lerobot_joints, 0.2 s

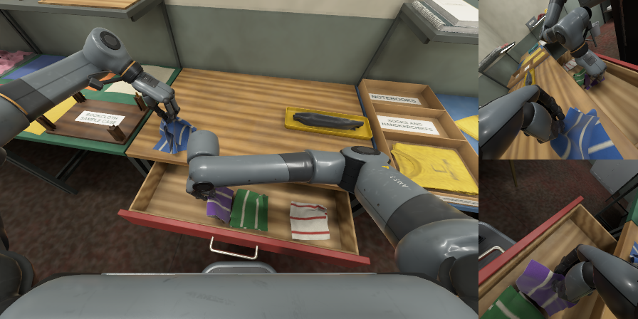R joints 56 23 -75 112 58 -84 9, 367 90 754, -3 -45 -89, 5 89 -45, 0, tips 18 42 121, 24 57 124, 6 56 123, -14 42 56. L joints 63 66 -64 67 -54 83 88, 578 237 897, 0 0 -100, 18 98 0, 0, tips 17 -43 121, 24 -58 124, 6 -54 123, -14 -42 56. Torso joints 561. Base. Head 0 55. Camera 122 0 1305, 57 0 -82, 0 -100 0
{"right_j1.pos": 56.4, "right_j2.pos": 22.8, "right_j3.pos": -75.1, "right_j4.pos": 112.0, "right_j5.pos": 57.6, "right_j6.pos": -83.6, "right_j7.pos": 9.5, "right_grip.pos": 0, "right_thumb_x.pos": 17.6, "right_thumb_y.pos": 42.2, "right_thumb_z.pos": 121.2, "right_index_x.pos": 24.4, "right_index_y.pos": 57.4, "right_index_z.pos": 124.4, "right_middle_x.pos": 5.6, "right_middle_y.pos": 56.0, "right_middle_z.pos": 122.7, "right_ring_x.pos": -13.5, "right_ring_y.pos": 42.5, "right_ring_z.pos": 56.2, "left_j1.pos": 63.1, "left_j2.pos": 65.6, "left_j3.pos": -64.0, "left_j4.pos": 66.7, "left_j5.pos": -54.0, "left_j6.pos": 82.8, "left_j7.pos": 88.5, "left_grip.pos": 0, "left_thumb_x.pos": 17.3, "left_thumb_y.pos": -43.2, "left_thumb_z.pos": 121.2, "left_index_x.pos": 24.5, "left_index_y.pos": -57.6, "left_index_z.pos": 124.2, "left_middle_x.pos": 5.6, "left_middle_y.pos": -54.3, "left_middle_z.pos": 122.9, "left_ring_x.pos": -13.5, "left_ring_y.pos": -42.5, "left_ring_z.pos": 56.3, "t1.pos": 561.2, "forward.pos": 0.0, "left.pos": 0.0, "turn_left.pos": 0.0, "pan.pos": -0.1, "tilt.pos": 55.0}

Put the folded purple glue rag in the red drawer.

{"right_j1.pos": 57.8, "right_j2.pos": 18.9, "right_j3.pos": -76.6, "right_j4.pos": 107.1, "right_j5.pos": 58.5, "right_j6.pos": -84.8, "right_j7.pos": 9.0, "right_grip.pos": 0, "right_thumb_x.pos": 18.9, "right_thumb_y.pos": 54.2, "right_thumb_z.pos": 116.1, "right_index_x.pos": 23.5, "right_index_y.pos": 49.4, "right_index_z.pos": 121.1, "right_middle_x.pos": 5.6, "right_middle_y.pos": 51.5, "right_middle_z.pos": 121.0, "right_ring_x.pos": -13.4, "right_ring_y.pos": 42.5, "right_ring_z.pos": 56.2, "left_j1.pos": 63.0, "left_j2.pos": 65.6, "left_j3.pos": -64.0, "left_j4.pos": 66.7, "left_j5.pos": -54.0, "left_j6.pos": 82.8, "left_j7.pos": 88.5, "left_grip.pos": 0, "left_thumb_x.pos": 19.3, "left_thumb_y.pos": -54.4, "left_thumb_z.pos": 116.8, "left_index_x.pos": 23.5, "left_index_y.pos": -49.1, "left_index_z.pos": 121.1, "left_middle_x.pos": 5.6, "left_middle_y.pos": -48.9, "left_middle_z.pos": 120.0, "left_ring_x.pos": -13.4, "left_ring_y.pos": -42.1, "left_ring_z.pos": 56.9, "t1.pos": 561.2, "forward.pos": 0.0, "left.pos": 0.0, "turn_left.pos": 0.0, "pan.pos": 0.0, "tilt.pos": 55.0}
